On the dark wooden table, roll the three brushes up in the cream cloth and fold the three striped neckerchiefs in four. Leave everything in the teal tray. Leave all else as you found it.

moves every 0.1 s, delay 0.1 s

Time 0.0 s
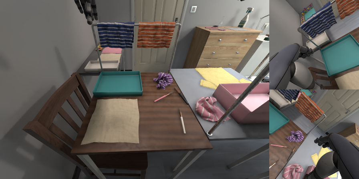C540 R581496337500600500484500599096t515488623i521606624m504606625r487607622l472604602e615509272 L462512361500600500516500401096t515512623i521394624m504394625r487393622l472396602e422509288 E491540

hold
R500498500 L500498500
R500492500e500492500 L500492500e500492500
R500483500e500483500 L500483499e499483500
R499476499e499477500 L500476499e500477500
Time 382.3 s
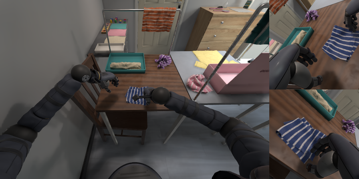C548 R518632344497600505485495599029t515525624i521569626m504569625r488569622l473571610e597604288 L467615354507599508442511419038t515480624i521427625m504426625r488426622l473424609e396600280 E496548

R500497500499489498500e508490503
hold
hold
R500501499501500501500t500498500i500501500m500501500r500501500l500501500 L504503497501499500500t500502500i500498500m500499500r500498500l500498500
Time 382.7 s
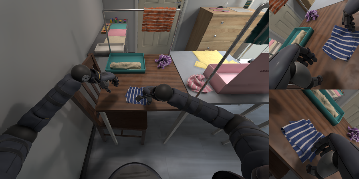C548 R518631344499600504472496596035t515522624i521572626m504572625r488573622l473575610e600601289 L467615354507599508442511419038t515480624i521427625m504426625r488426622l473424609e396600280 E496548

R501501499501499501500t500496500i500504500m500504500r500504500l500504500 L507507494501498500500t500505500i500495500m500496500r500496500l500495500
R501501498501498501500t500495500i500505500m500505500r500505500l500505500 L509509493501497500500r500496500
R501501499502498500500i500503500r500503500l500503500 L509509493m500497500r500497500
R501502499502498500500t500495500i500504500m500505500r500505500l500504500 L509509494500498499500t500504500i500497500m500496500r500496500l500497500
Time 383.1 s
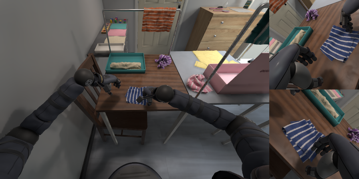C548 R518631343498600505470495595044t515518624i521576626m504576625r488577622l473579610e601601288 L470617352507599510445512418046t515484624i521422625m504423625r488422622l473420609e397602279 E496548

R501502499502498501500m500503500r500503500 L509509494501497499500i500497500l500497500
R501502498502498501500t500495500i500505500m500505500r500505500l500505500 L509509493501497500500t500505500i500495500m500495500r500495500l500496500
R500501498502498501500m500503500 L509509493501497500500t500503500m500497500r500497500
R500502498501498501500t500495500i500505500m500505500r500505500l500504500 L509510493t500505500i500495500m500496500r500496500l500497500
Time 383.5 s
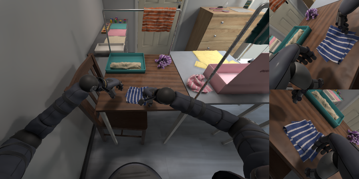C548 R519632343497600508467491594053t515513624i521581626m504581625r488581622l473584610e603601287 L474621349507599511448513416055t515488624i521418625m504418625r488417622l473416609e399605277 E496548

R501502498501498501500m500503500 L509509494501498499500i500497500m500497500r500497500l500497500
R501502498502498500500t500495500i500505500m500505500r500505500 L508509494501497499500t500505500i500496500m500495500r500495500
R501501499502498500500m500503500l500503499 L509509493501497500500l500497499
R501502499502498501500t500495500i500505500m500505500r500505500l500505499 L509510493500498500500t500505500i500495500m500495500r500495500l500496499
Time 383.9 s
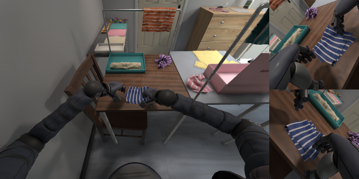C548 R519633342496599510465489593063t515508624i521586626m504586625r488586622l473587610e604601285 L478625347507599513451515414064t515493624i521414625m504413625r488413622l473412609e401608275 E496548

R501502498502498501500 L509510494500498500500
R501502498501497501500t500495500i500505500m500505500r500505500l499505499 L508509494501497499500t500505500i500495500m500496500r500496500l500495498
R500501499501497500500 L509509493501497499500m500497500r500497500
R500501499502498500500t501495500i500505500m500505500r500505500l500504498 L509509493501498500500t500505500i500496500m500495500r500496500l500496498
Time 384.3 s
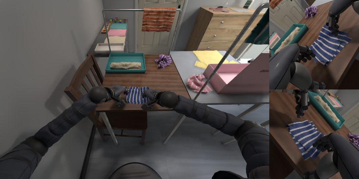C548 R519634342494599512461486591073t514503624i521591626m504591625r488592622l472593608e606601283 L482630344508599514455516412074t515498624i521408625m504409625r488408622l473408608e404612273 E496548

R500502498502498501500 L509509493501498500500i500496500r500496500l499495498
R501502498502498501500t500495500i500505500m500505500r500505500l500505498 L509509494501497500500t500504500i500495500m500495500r500495500l499493497
R501502498i500503500l499505498 L508508494m500497500
R501501499501499501500 L505505496500499500500
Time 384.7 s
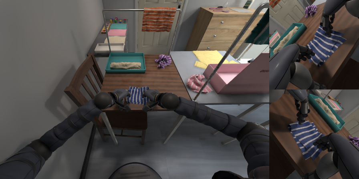C548 R520635341493599515459483590084t515498624i521597626m504596625r488597622l473595607e607601282 L486634341507599515458517411085t515503624i521403625m504403625r487403622l473404607e407615271 E496548

R500500500
L500500500
hold
R500500500 L500501500
R500503500 L500503500
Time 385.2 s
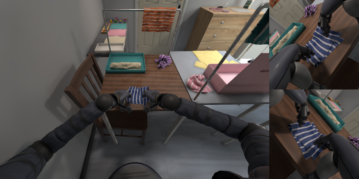C548 R520635341492598516458483589086t515496624i521598626m504597625r488598622l472598606e608601281 L486634341507599515458517411087t515504624i521402625m504402625r487402622l473403606e408617270 E496548

R500506500 L500506500
R500508500 L499508500
R500508500 L499508500
R500507499 L500507500e498500498
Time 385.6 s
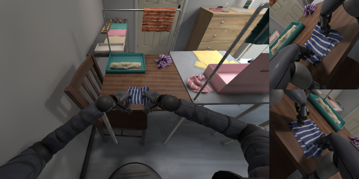C548 R520637341492598516458483589086t515496624i521598626m504597625r488598622l472598606e608601280 L486637341507599515458517411087t515504624i521402625m504402625r487402622l473403606e408617269 E496548

R500507499 L500507500e498500499
R500507500 L500507500e499501498
R499507500t500502500i500497500m500497500r500497500l500498501 L500508499t500498500i500503500m500502500r500503500l499500500e500502496
R499505499502500500500t500506501i500499500m500499500r500495500l500496502 L501505498502500499500t501491501i500505501r500506500l499503501e499503494
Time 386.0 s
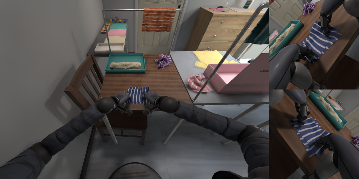C548 R520640341492598516458483589086t515496624i521597626m504597625r487598622l472598606e608602279 L486640341507599515458517411087t515504624i521402625m504402625r487402622l473403606e408617268 E496548

R499503496503500501500t500504500i500498500m500497500r500498500l500497501 L501502497504500498500t500497500i500503500m500503500r500502500e497503492
R499503495503500502500t500503500i500499500m500499500r500496500l500497501 L501502496504500498500t500494501i500503501m500502500r500505500l500502501
R499502496503500502500t500507500i500496500m500496500l500498501 L501501496504500498500t500483500i499510501m500506500
R500502496504500502500t500503500i500496500m500495500r500496500 L501501496504500498500t500498500i500503500m500505500
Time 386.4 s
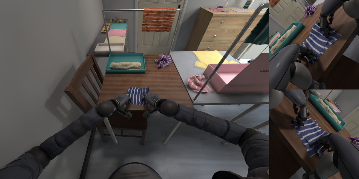C548 R519641340490597520459478588080t515501625i521596626m504596625r488593622l473591608e608604277 L487641340509597520459522412077t515497625i521406626m504405625r488407622l473409609e407619265 E496548

R499502496504500502500t500504500i500496500m500495500r500496500l499499500 L501502496504500498500t500501499m500505500r500504500l500502501
R499502496504500502500i500496500m500495500r500496500 L501502497504500498500t500508499i500500499m500504500
R499502496504500502500t500503500i500495500m500495500r500496500l500496501 L501501497504500498500i500502499m500505500r500505500l500504501
R499502496504500502500t500503500i500495500m500495500r500496500 L501501496504500498500i500503500m500505500
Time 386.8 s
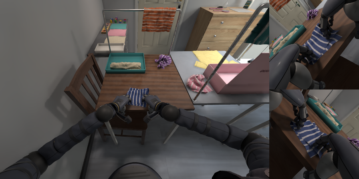C548 R519642339487596527460471587071t515506625i521591625m504591625r488588622l472590609e609605273 L487642338513596526460529413070t515496625i521410626m504411625r488412622l473410609e406620261 E496548

R499501496504500502500t500503500i500495500m500495500r500495500l500496500 L501501496504500498500i500505500m500505500r500505500l500504500
R499501496504500502500t500503500i500495500m500495500l500497500 L501501496505500498500i500505500m500505500
R499501496505500502500t500503500i500495500m501495500r500495500l500496500 L501501496505500498500i500504500m500505500r500505500l500504500
R499501496505500502500t500504500i500495500m501495500l500497500 L501501496505500498500i500505500m500505500r500503500
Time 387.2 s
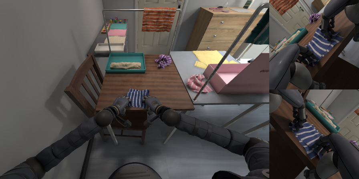C548 R518642337485593533461464585062t515509625i521586625m504586625r488583622l473585609e610607269 L488642337515593533461536415067t515497624i521416625m504416625r488417622l473415609e405622257 E496548

R499501496505500502500i500495500m500495500r500495500l500495500 L501501496505500498500t500492500m500502500r500504500l499504500
R499501496505500502500t500504500i500495500m500495500 L501501496505500497500t501477499i500510499m500504499r500503500
R499501496505500502500t500504500i500495500m500495500r500495500l500496500 L501501496504500497500t500494500i500505500m500505500r500505500l500504500
R499501497503500502500t500504500i500495500m500495500l500497500 L501500496504500498500t500496500i500504500m500505500l500503500
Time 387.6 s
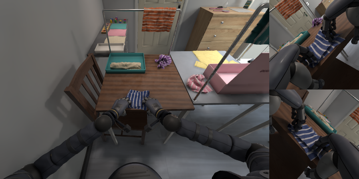C548 R518642336482590540462456581052t515513625i521580625m504581625r488578622l473580609e610609265 L488642335519590539462544418047t515484624i521423625m504421625r488421622l472419609e405623251 E496548

R499500497502500501500t500504500i500495500m500495500r500495500l500495500 L501500497503500499500t499497500i500504500m500504500r500505500l500505500
R499500497502500501500t500504500i500495500m500495500l500497500 L501500498502500499500t500496500m500504500
R499500497502500501500t500504500i500495500m500495500r500496500l500496500 L501499498502500499500t500495500i500505500m500505500r500505500l500504500
R499500498502500501500t500504500i500495500m500495500l500497500e501500497 L501499497502500499500t500495500m500505500r500503500l500503500
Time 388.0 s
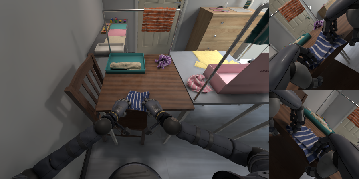C548 R517642335480588543463452580043t515518625i521575626m504576625r488573622l473575609e610611262 L489642334520588543463548420040t515482624i521427625m504426625r488427622l472424609e405624248 E496548

R499500498503500501500t500505500i500494500m500495500r500496500l500495500e501500497 L501500497502500499500i500504500m500505500r500504500l500505500
R499500497503500501500t500505500i500494500m500495500e501501496 L501500497503500499500t500495500i500503500m500504500r500503500
R499500497502500501500t500505500m500495500e500502495 L501500497i500501500m500501500r500504500l500504500
Rt500507499i500495499m500498500r500496500l500496500e500502497 L501500498501500499500t501486497i500507499m500504499r500505500l500505500
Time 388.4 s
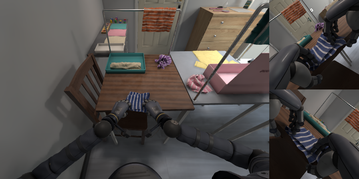C548 R516642334478586547464448578032t515524625i521570626m504571625r488569622l473570609e610611260 L489642333522586547464551422031t515477625i521432625m504431625r488431622l472429609e405625245 E496548

Rt501515496i500491498m500496499r500495500l500495500 Lt500498500i500501500m500502500r500500499l500500499
R500501500t502518495i500489497m500494498r500494500l500495500 Lt500491498i500505499m500504499r500504500l500504500
Rt501510497i500492498m500495499 Lt499505501i500498500m500500501r500497500l500498500
Rt500500501i500496499m500498500r500497500l500497500 Li500497501r500498500
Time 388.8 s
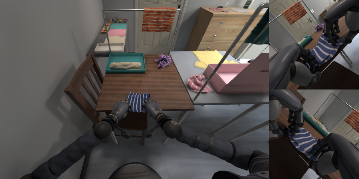C548 R516641334478585547464448577012t516538621i521563624m504566624r488563622l473565609e610611260 L490642333522585547464552422020t515469623i521435625m504433625r488435622l472433609e406626244 E496548

Rt499495502i500498500 Ll500497500
Rr500498500l500498500 Li500499501
Rt499496501i500499500l500498500 Li500501500
Rt500497501 Li500501499m500500499
R501502501t500497501i500500501m500500501l499500500 L500500501t500502500i500498499m500498499r500498500l500498500
R501500501498500499500t500497501i500501501r500503500l499503500 L499499501499500501500t500501500i500499500m500499499r500499500l500499500
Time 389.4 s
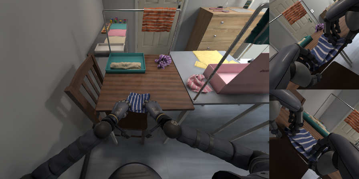C548 R516641334478585547464448577016t515533623i521563625m504566624r488560622l473562609e610611260 L490642333522585547464552422027t515474624i521433626m504432626r488432621l473430609e406626244 E496548

R501499502t500491501i500507501m500505501r500510500l500510500 L499497502498500501500t500504500i500496500m500495500r500496500l500496500
R501499502498500499500t500493500i500505500m500503500r500507500l500506500 L499497502498500501500t501502500i500499500m500499500r500498500l500498500
R501499502498500499500t500491500i499509500m500507500r500510500l500510500 L499498502498500501500t501505500i500495500m500496500r500495500l500495500
R501499502498500499500t500497500i500504500m500503500r500504500l500504500 L499499502497500501500t500501500i500499500m500499500r500499500l500499500
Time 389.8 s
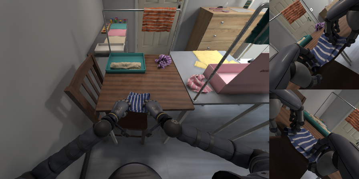C548 R517641334479587545463450578028t515526624i521568626m504569625r488568622l472569609e611610261 L489641333521587545464550421033t515477624i521430625m504429625r488429621l473427609e405625246 E496548

R501500502497500499500t500493500i500507500m500506500r500508500l500508500 L499500502497500501500t500505500i500495500m500495500r500495500l500495500
R501501502497500499500 L499502502497500502500i500496500
R501502502498500499500 L500503502
R500504501t500501500i500499500m500499500r500499500l500499500 L500503501t500499500i500501500m500500501r500501500l500501500
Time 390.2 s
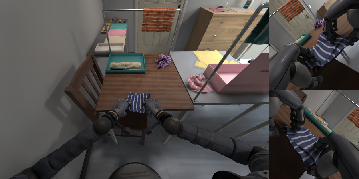C548 R517641335480589542463453580041t515519624i521575626m504575625r488576622l472577609e611609263 L489641334519589541463546419041t515481624i521425625m504425625r488424621l473422609e405624249 E496548

R499503499t500502500 L500503499t500495500m500501500r500506500l500506500
R499502497502500501500m500499500l500499500 L500501498502500499500t501489499i500505500m500503500
R499502497503500501500t500502500i500498500r500494500l500495500 L501500497503500498500t500497500i500501500m500502500r500505500l500505500
R499501497503500501500t500509499i500495499m500497499l500495500 L501500497503500498500t501487497i500508499m500505499r500503500l500503500
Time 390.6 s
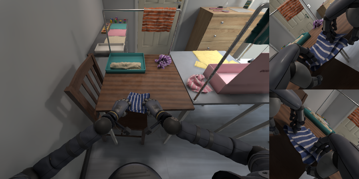C548 R517642335480588543463453580041t515520624i521575626m504575625r488575622l472576609e611610262 L489642334520589542463546420037t515477624i521426625m504424625r488428621l473426609e405624248 E496548

R499501497502500502500t500504500i500495500m500495500r500496500l500496500 L501500497503500499500t499502501i500503500m500504500r500501500l500501500
R499500497502500502500t500503500i500495500 L501500497503500499500t500494499i500504500r500502500l500502500
R500500497502500501500t500501500i500495500m500496500r500498500l500498500 L501500497t501486496i500509498m500505499r500503500l500503500
R499500497t500503501i500495500m500495500r500497500l500497500 L501499498501500499500t500499500i500501500m500501500r500504500l500504500
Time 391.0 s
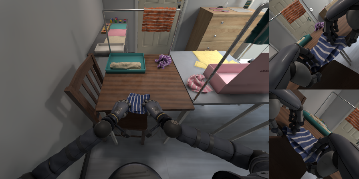C548 R517642333478586546464449578032t515525624i521571626m504573625r488570622l472572609e611611260 L489642333521586546464551422027t515472624i521431625m504429625r488431621l473429609e405625244 E496548

R499499498501500500500i500494500m500495500r500496500l500496500 L501499498t501492498i500506499m500504499r500504500l500504500
R499499499t500504500m500495500r500496500l500496500 L501499498t502482493i499512497m500507498r500503500l500503500
R499499498t500505500i500494500m500494500r500496500l500495500 L501498498t504468484i499519493m501511497r500502500
R499499498m500494500r500496500l500496500 L501499498t503473486i499517493m501510497r500503500l500503500
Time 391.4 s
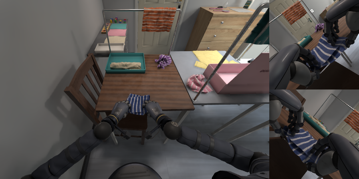C548 R516641333478585548464447577026t515527625i521567626m504569626r488566622l472568609e610612258 L490641332522586547464552422014t516464622i521436624m504432624r488435621l473433609e406626243 E496548

R499499498t500505500i500494500m500494500r500496500l500496500 L501499499t502481491i500514495r500503500l500504500
R499499499t500501499i500496499m501498499r500495500l500495500 L501498499t501488495i500512497m500504499r500504500
R499499499499500500500t500509497i499492497m501496498r500494500l500494500 L502497499499500500500m500505499r500503500l500503500
R499498499498500499500t501516495i499489497m501495498r500494499l500495500 L502498499499500501500t501487494i500515495m500506499r500503500l500503500
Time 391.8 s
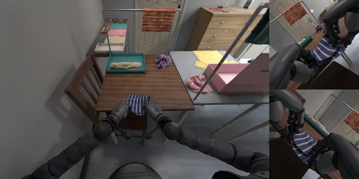C548 R516641332478585548464447577015t516533625i521561626m504563626r488560622l472562609e610612258 L490641331522586547464552422000t517452619i520439624m505438623r488439621l473437609e406626243 E496548

R499497500t502519493i499488496m500494498 L501498500499500501500t501485493i500515495m500507499r500503500
R499498500499500499500 L501498500t501484492i500516494m500507498l500502500
R499499499t501512495l500499500 L501498500t501483491i499517494m500508497r500502500l500502500
R500499500499500500500 L500498500t501481490i499518493r500502500l500502500
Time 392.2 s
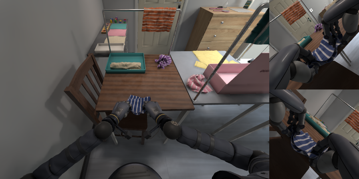C548 R515640332479586546463449578001t516542622i521556625m504560624r488555621l473558609e610612260 L491640331521586546464550422000t518452620i521440625m504440625r488443621l473440609e406626244 E496548

R500496500 L500496500m500508497
R500492501i500491497m500496499l500499500 L499493500t502479489i498519493e497497506
R500490501 L500490500t502479488i498520492m501507497r500501500l500501500
R500489501r500499500 L500488501t502479488i498521492r500501500l500502500
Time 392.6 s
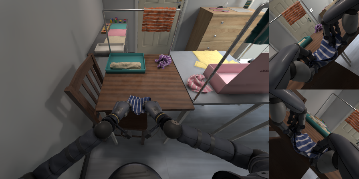C548 R515638331479587545463450579001t516542622i521556625m504559624r488555621l473557609e610611261 L491638331521586546464550422000t517451619i522440625m504444623r488445621l473442609e406625246 E496548

R500489501t501512496i499490497l500499500 L500488501t503477487i498522491m501506497r500502500
R500489501 L500489501t502477486
R500490501t501513495r500499500 L500489501t503476485i499523490m500507497
R500489501t501514495i500489496m500496499l500499500 L500488501
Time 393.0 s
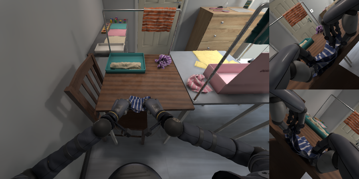C548 R515633332479587545463450579000t516542622i521556625m504558624r488554621l473556609e611610262 L491633331521586546464550422000t516450619i517439626m504444623r488446621l473444609e405625248 E496548

R500492500r500498500 L500491501t504476485i504525490
R500497500l500499500 Ll499501500
Rt501514494i499488496m501495498l500499500 Lt503475485m501506497
Rl500499500 Li496526489r500501500
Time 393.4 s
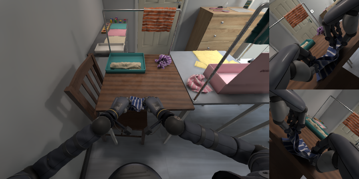C548 R515630332479587545463450579000t516542623i522556626m504558625r488552621l473555609e611609264 L491629332521586546464550422000t521449619i523439626m504449622r488447621l473444609e406624250 E496548

Lm500503499l500501500
Rt501515494r500499500l500499500
Rm500495498 Lr500501500
L500500500499500500500t501476485i496528488l500501500
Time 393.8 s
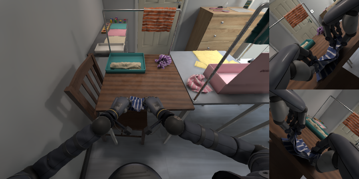C548 R515630332479587545463450579000t516542623i522556626m505558625r488552621l473554610e611609264 L491629332521586546464550422000t520448619i523438627m504450621r488447621l472445609e406624250 E496548

R500503499e501498501 L500502502497500501500m500503499
R500506498m500494498 L500504505495500503500
R500508498 L500506507493500503500m500504499
R500509498i498488495 L500506507493500503500r500501500
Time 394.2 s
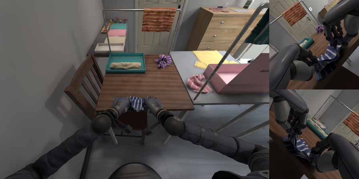C548 R515632332479587545463450579000t516542623i522556626m504558625r488551621l473553610e611609264 L491631333520589542463546420000t519448619i523438627m504450622r488448621l472446609e406624253 E496548

R500508497 L500506506493500504500l500501500
R500508497 L500505506493500504500t501475484m501504498
R500507498 L500505505493500503500
R500506498 L500505504493500503500
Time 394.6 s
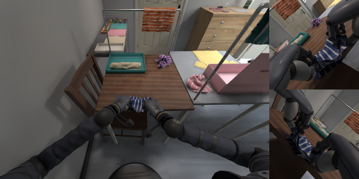C548 R515635331479587545463450579000t516542623i521556626m504557625r488551621l473553610e611610261 L491633335515594532461535415000t519448619i523438627m504450622r488449621l472447609e408622259 E496548

R500506498 L500506504493500503500
R500506499 L500506504493500503500
R500505499 L500506504493500503500
R500505498 L500505504493500503500
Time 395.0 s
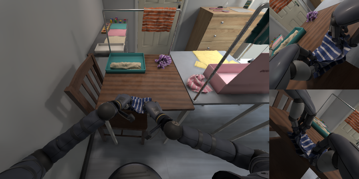C548 R515638330479587545463450579000t516542623i521556626m504557625r488551621l473553610e611611260 L490636336511597522459525412000t519448619i523438627m504450622r488449621l472447609e410621264 E496548

L500503502
L500501500498500501500
hold
hold
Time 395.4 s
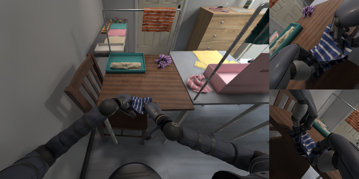C548 R515639330479587545463450579000t516542623i521556626m504557625r488551621l473553610e610611259 L490638337508598515459517411000t519448619i523438627m504450622r488449621l472447609e411620267 E496548

L500501500497500502500
L500502500493500503500t500483490i497524491m500501499r500498500l500498500
L500502500492500504500t497501500i497513496m500496502r500494500l500494500
L499502499492500504500t495516504i497504498m500491503r500492500l500493500
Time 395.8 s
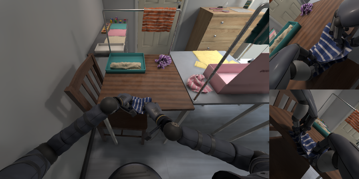C548 R515639330479587545463450579000t516542623i521556626m504557625r488551621l473553610e610611259 L490638337506599511458512410000t520448619i524438627m504450622r488449621l472447609e413619269 E496548

Rt501511496i500490496m500496498r500501500l500501500 L499502497494500503500t495521505i497501498m500488503r500491500l500491500
R500501499t500502499i500497498m500498499r500505500l500504500 L498502497t495521505i499501499r500495500l500495500
Rt499495501i500501499m500499500r500507500l500505500 L498501498499500501500t498517503i499495500m500492501r500494500l500493500
R501500499t499493501i499503500m500502500r500507500l500505500 L498500498t499507501i499495500m500496501
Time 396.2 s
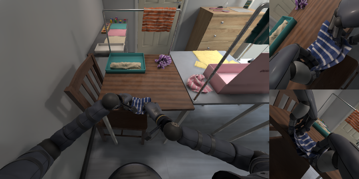C548 R515639329479587545463450579000t516542623i521556626m504557625r488552621l473554609e610611259 L490638336502600503458503409012t515466624i521439625m504439625r488439621l473438609e414618272 E496548

R501500499t499493501l500505500 L499501498499500501500t501503499i499493499m500496500r500494500l500494500
Rt500494501i500503500m500503500r500504500l500505500 L499501498t501499499l500497500
R500499499t500497500 L499501497498500500500t501502500i500493500m500495500r500495500l500495500
R501499499t500499500 L498501497499500500500t500504500i501493500m500494500r500496500l500496500
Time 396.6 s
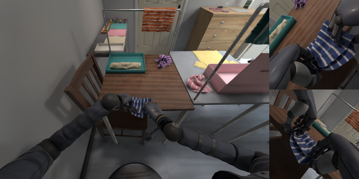C548 R516639329479587545463450579010t515534624i521559625m504559625r488559621l473561609e611611259 L489639335500600501458501409025t515473624i520433624m504434625r488433621l473431609e414618272 E496548

R501500501 L498502496505500498500t500505500i501492501m500494500r500495500l500495500
R500500504 L498504495510500495500t500504500i501493501m499494500r500496500l500496500
R499499505 L498504495513500494500t500504500m499493500r500496500l500496500e484506476
R499499505t500502500i500498500m500498500r500498500l500498500 L498505495513500494500i500497500m499494500r500497500l500497500
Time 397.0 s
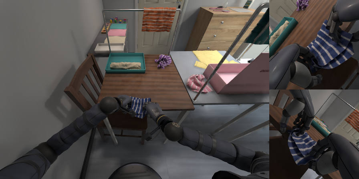C548 R516639329479587545463450579013t515533624i521560625m504560625r488561621l473563609e611611259 L489639334503600506458506409036t515477624i521425625m504428625r488429621l473427609e411620268 E496548

R500500504t501507498i500498499m500498499r500494500l500495500 L499504496512500494500i500499500
R500500502t502515495i500494498m500496498 L499503497510500495500i500501500m500499500
R499500501t502519493i499491497m500495498l500496500 L499503498510500495500t500501500i500503500m501501500
R499501501 L499503498510500495500m501502500r500499500l500499500
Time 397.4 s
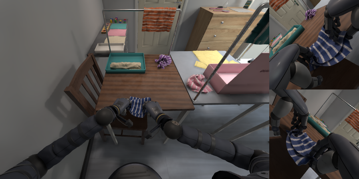C548 R516639331479587545463450579004t516539622i521557624m504558624r488557621l473559610e611611260 L488641332512596525460528413043t515480624i521422625m503422625r488425621l473423609e406622258 E496548

R499501501 L500504498510500496500t500501500
Rr500499500 L500504498509500496500m500502500
Rl500499500 Li500501500
L500501500502500499500
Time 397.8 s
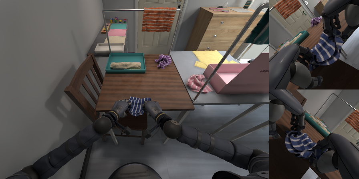C548 R515639332479587545463450578001t515542622i520557624m504558624r488555621l473557610e610611260 L488642332518590539462543418042t515481624i521424625m504424625r487424621l473422609e404624249 E496548

Rt502513495i500492497r500499500 Li500502500
hold
Lm500500501
Rm501495498
Rt501512495 Lt500498500i500503500m500503500r500503500l500502500
Rt501511496i500492498m500496499 L500501499503500498500t501495500m500501500r500506500l500506500
